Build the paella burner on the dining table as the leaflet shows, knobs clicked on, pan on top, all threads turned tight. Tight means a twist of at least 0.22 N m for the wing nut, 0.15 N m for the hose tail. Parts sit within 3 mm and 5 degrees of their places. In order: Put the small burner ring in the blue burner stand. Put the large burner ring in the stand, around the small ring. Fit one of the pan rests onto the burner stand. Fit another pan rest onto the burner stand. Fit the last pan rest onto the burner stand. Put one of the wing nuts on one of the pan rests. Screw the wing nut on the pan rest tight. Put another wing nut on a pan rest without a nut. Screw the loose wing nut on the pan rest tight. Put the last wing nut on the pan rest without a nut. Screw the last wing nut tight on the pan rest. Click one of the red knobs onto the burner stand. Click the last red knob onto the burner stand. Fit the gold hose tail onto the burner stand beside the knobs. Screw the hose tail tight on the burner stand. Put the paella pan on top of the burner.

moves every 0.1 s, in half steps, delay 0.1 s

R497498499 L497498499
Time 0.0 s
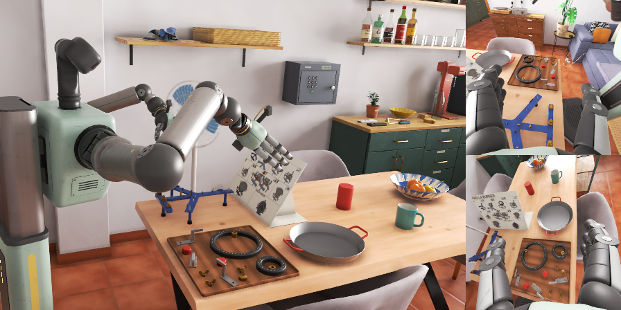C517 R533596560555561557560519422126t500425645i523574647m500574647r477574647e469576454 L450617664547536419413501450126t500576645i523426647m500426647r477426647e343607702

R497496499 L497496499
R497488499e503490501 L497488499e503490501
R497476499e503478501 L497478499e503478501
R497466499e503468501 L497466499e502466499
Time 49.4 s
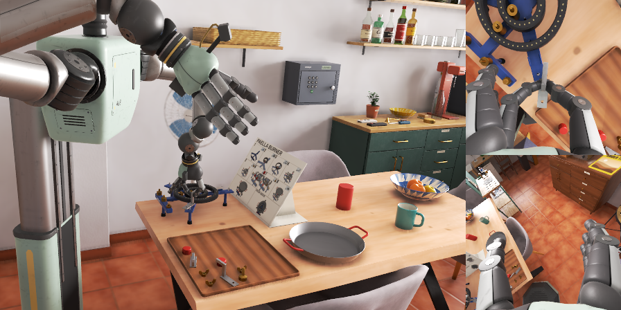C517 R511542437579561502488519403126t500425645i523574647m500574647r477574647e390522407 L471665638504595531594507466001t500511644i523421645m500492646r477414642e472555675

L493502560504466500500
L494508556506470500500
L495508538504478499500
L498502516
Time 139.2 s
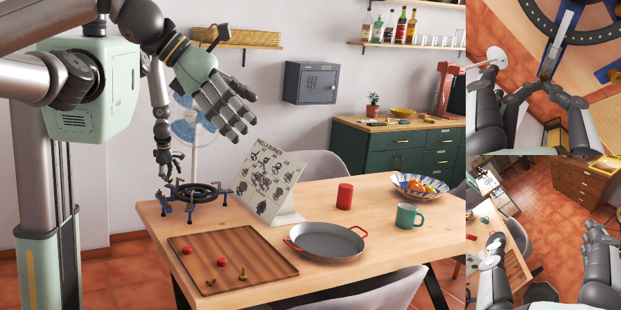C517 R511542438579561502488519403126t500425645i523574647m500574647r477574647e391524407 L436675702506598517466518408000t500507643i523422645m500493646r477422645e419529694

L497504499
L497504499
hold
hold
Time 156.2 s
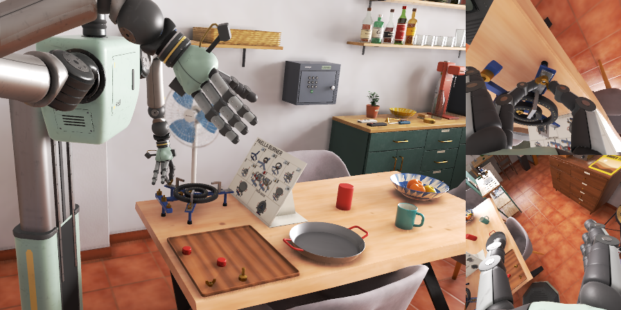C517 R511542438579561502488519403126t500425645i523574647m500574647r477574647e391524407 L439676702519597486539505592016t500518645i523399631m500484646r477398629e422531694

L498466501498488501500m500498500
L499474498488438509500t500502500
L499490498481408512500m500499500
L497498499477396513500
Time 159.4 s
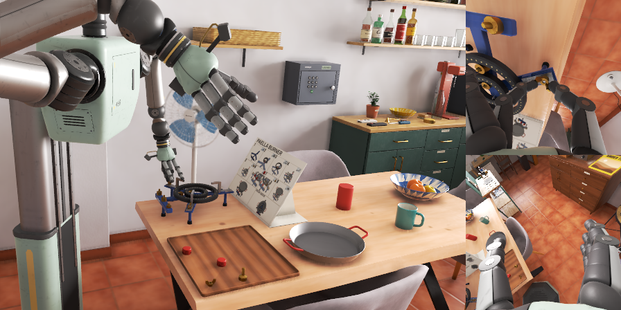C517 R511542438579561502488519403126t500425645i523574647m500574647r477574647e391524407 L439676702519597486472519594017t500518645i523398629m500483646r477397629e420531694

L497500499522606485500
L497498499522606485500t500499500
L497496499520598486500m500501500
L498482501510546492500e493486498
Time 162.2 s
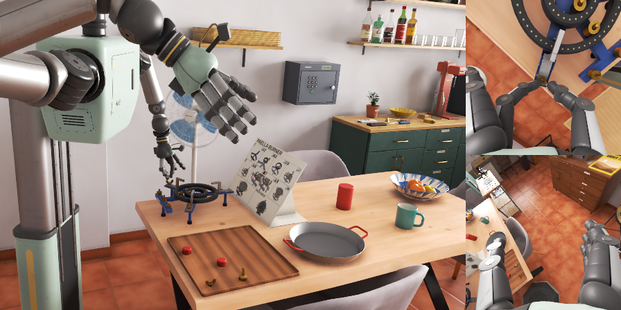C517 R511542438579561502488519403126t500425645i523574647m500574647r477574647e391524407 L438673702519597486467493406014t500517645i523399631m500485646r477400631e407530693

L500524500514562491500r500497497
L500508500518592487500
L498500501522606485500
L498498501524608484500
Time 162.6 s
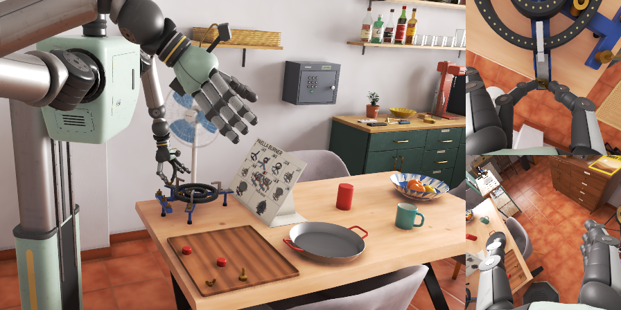C517 R511542438579561502488519403126t500425645i523574647m500574647r477574647e391524407 L439676701519597486426505433016t500518645i523399631m500484646r477400631e412532694

L498500501522606485500
L497500499522608485500
L498500501522606485500t500499499e504502500
L500498500524608484500m500501500
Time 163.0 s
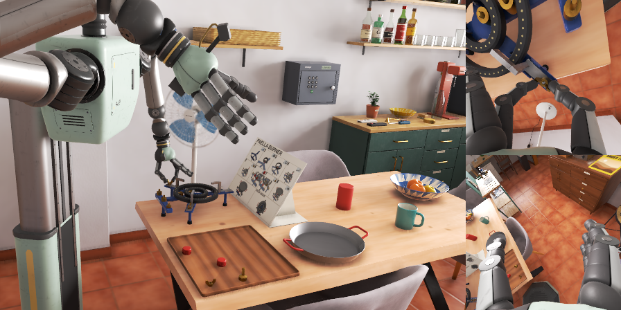C517 R511542438579561502488519403126t500425645i523574647m500574647r477574647e391524407 L438676702519597486403521510017t500518645i523399631m500483647r477400631e415531694

L499498498522606485500
L497498499522608485500
L497500499522606485500m500502500
L499500498522606485500
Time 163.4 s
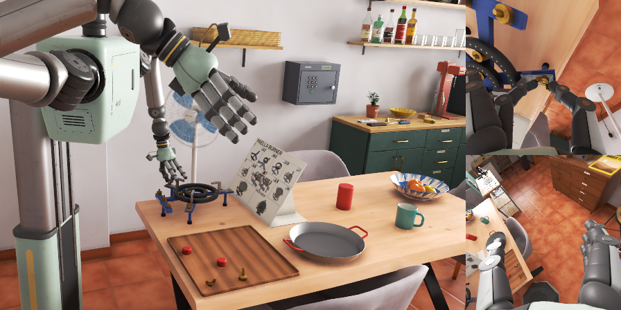C517 R511542438579561502488519403126t500425645i523574647m500574647r477574647e391524407 L439676702519597486444522580017t500518645i523399631m500483647r477400631e417531694

L497500499522606485500t500499500
L497498499522608485500m500502500
L497498499522608485500
L497496499520596486500t500501500m500500499
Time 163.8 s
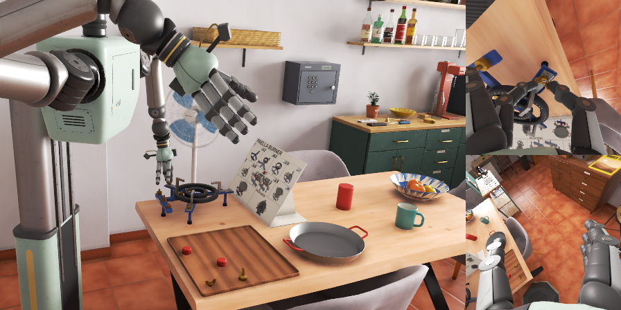C517 R511542438579561502488519403126t500425645i523574647m500574647r477574647e391524407 L439676702519597486522510597016t500518645i523399631m500484647r477400631e420531694

L497482499510546492500t500502500m500499500
L498468501498486501500m500498500e481472496
L500474500488438509500e475478497
L497490499479408512500e482492498
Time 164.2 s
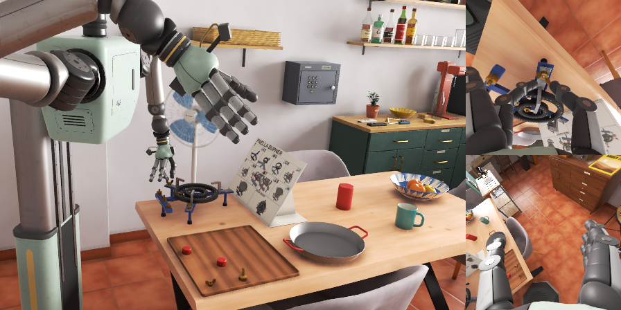C517 R511542438579561502488519403126t500425645i523574647m500574647r477574647e391524407 L439672702520597487539505592019t500520645i523399631m500483647r477400631e419527694

L497498499477396513500
L498500501478392515500
L500500500478394515500
L500498500476394516500
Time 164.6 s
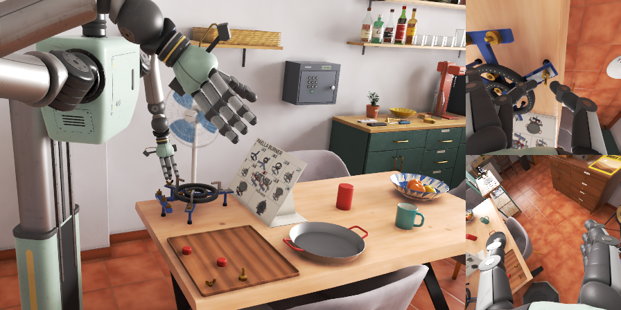C517 R511542438579561502488519403126t500425645i523574647m500574647r477574647e391524407 L439671702520597487462520590020t500520645i523399631m500482647r477400631e416527694

L497498499476394516500
L497498499478394515500
L497498499478392515500e480504499
L500498500478392515500t500498500m500502500r500497498
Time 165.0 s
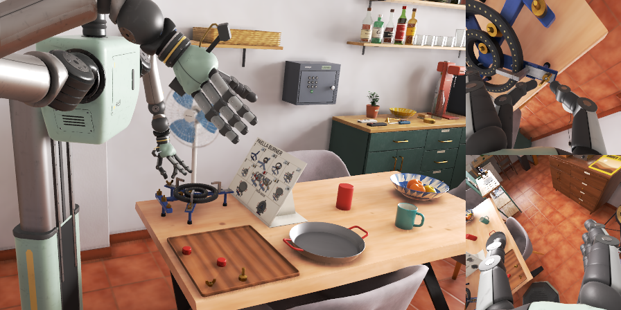C517 R511542438579561502488519403126t500425645i523574647m500574647r477574647e392524407 L439671702520597486405522521020t500520645i523399631m500482647r477400631e412527694

L497498499478394515500t500497499m500505498r500498498
L497500499478392515500t500492497i500501500m500513495r500501500
L500500500478392515500t500499500i500498498m500502500r500499499e478504498
L498498501478394515500i500497497m500496502
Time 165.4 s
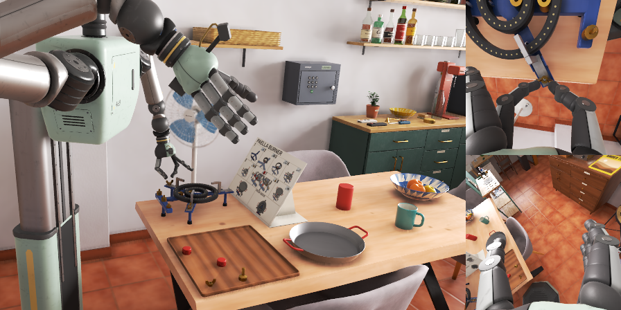C517 R511542438579561502488519403126t500425645i523574647m500574647r477574647e392524407 L439671702519597487419508442007t500515643i523401633m500490644r477399631e408528693

L498498501478392515500i500497498
L499502498479404512500i500497497
L499516498490454506500i500497497m500499500
L500530500503514497500i500498498
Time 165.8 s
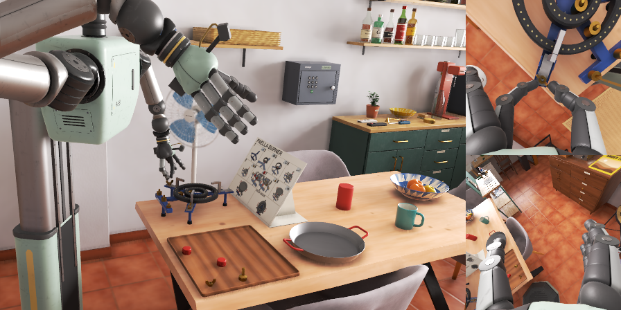C517 R511542438579561502488519403126t500425645i523574647m500574647r477574647e392524407 L439672702520597486468493406015t500517645i523399631m500484647r477398629e404529693

L500524500514562491500
L497508499519592488500e516504502
L498500501522606485500
L498498501524608484500
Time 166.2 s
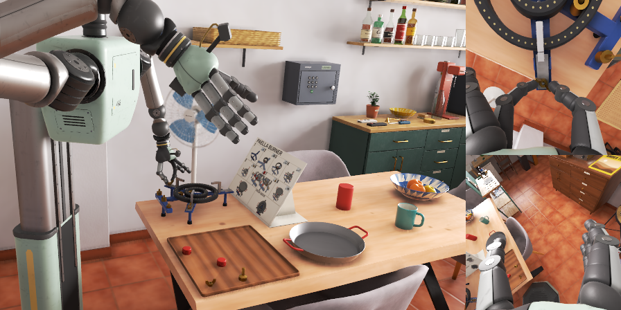C517 R511542438579561502488519403126t500425645i523574647m500574647r477574647e392524407 L439676701519597486426505433016t500518645i523398629m500484647r477398629e409532694

L498498501524608484500
L498500501522606485500t500499500
L498500501522606485500
L499500498522608485500
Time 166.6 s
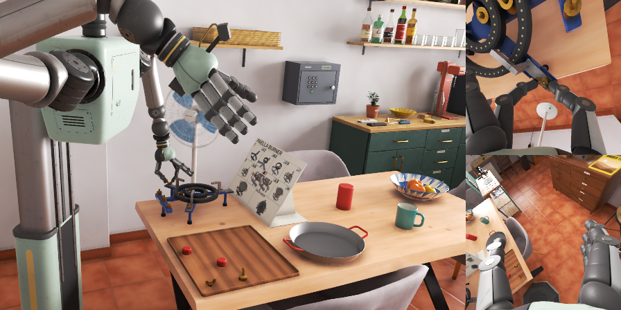C517 R511542438579561502488519403126t500425645i523574647m500574647r477574647e392524407 L438676702519597486403521510017t500518645i523398629m500483647r477398629e413532694

L499500498522606485500
L499498498522606485500
L497498499522608485500
L497500499522608485500e504500500
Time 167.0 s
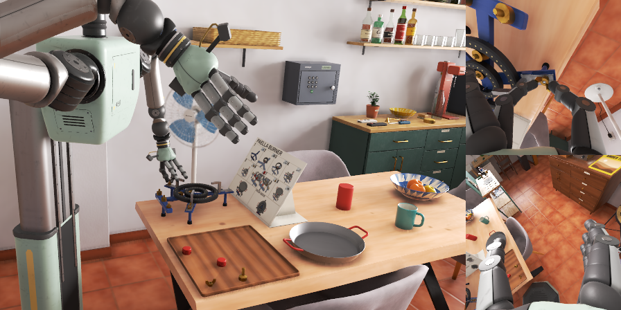C517 R511542438579561502488519403126t500425645i523574647m500574647r477574647e392524407 L439676702519597486452522585017t500518645i523398629m500483647r477398629e417531694

L497500499523608483500m500501499
L497498499520598486500m500502499
L497498499514564491500
hold
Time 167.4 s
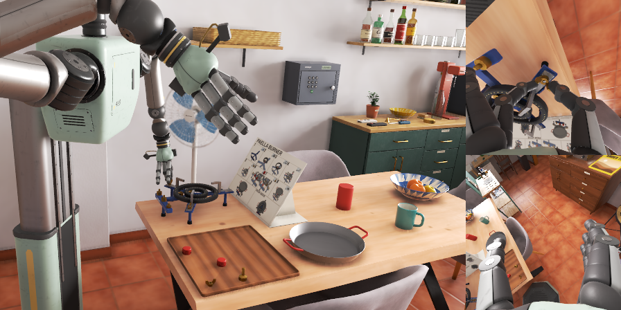C517 R511542438579561502488519403126t500425645i523574647m500574647r477574647e391524407 L439676702519597486515511598016t500518645i523398629m500484646r477398629e418531694

Lt500498500
Lm500501500
L498500501502508499500
L498500501510546494500
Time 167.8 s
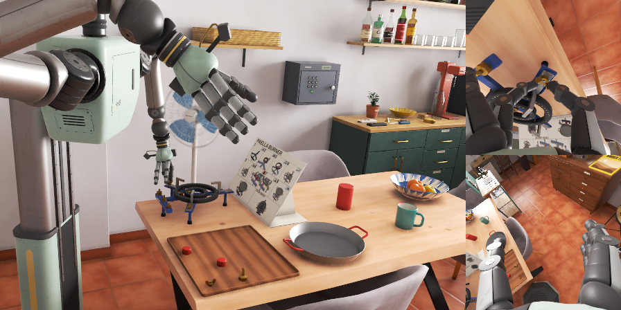C517 R511542438579561502488519403126t500425645i523574647m500574647r477574647e391524407 L439676702520597486520510598016t500518645i523398629m500484646r477398629e418531694

L497496499515574490500t500501499m500500501
L497480499509542495500t500502499m500499500
L497468499498486501500t500502499
L500474500488438507500t500502500m500499500
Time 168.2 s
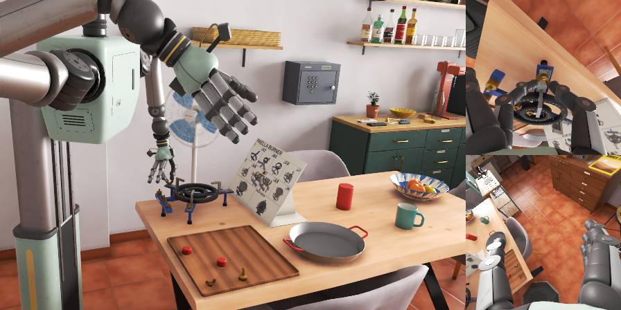C517 R511542438579561502488519403126t500425645i523574647m500574647r477574647e391524407 L438672702520597486545503589018t500519644i523398629m500483647r477398629e418527694

L499490498479408512500
L497498499476394516500m500499500e480500499
L498500501478394515500
L500500500478394515500
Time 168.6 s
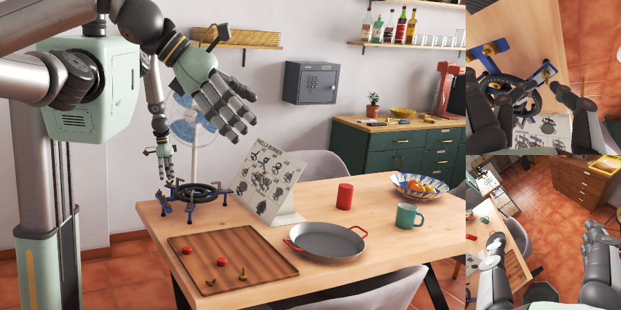C517 R511542438579561502488519403126t500425645i523574647m500574647r477574647e391524407 L438671702520597486481518597020t500520645i523398629m500482647r477398629e415527694

L498498501478394515500
L498498501478392515500
L497498499478394515500
L499498498478394515500e478502498
